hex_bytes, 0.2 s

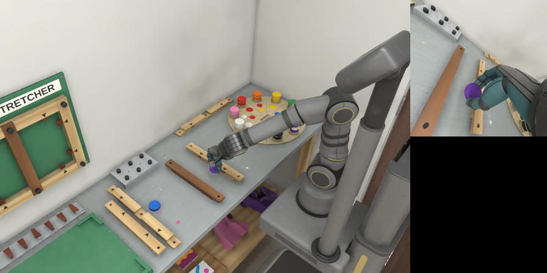R 26 938 921, -1 100 -1, -44 0 90, 34, tips 13 15 104, 18 62 105, 4 61 105. Base. Camera 1019, -1 65 76, 100 1 0

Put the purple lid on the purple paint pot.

5D090E8008037FA985C49800800800800800800800800800800800800
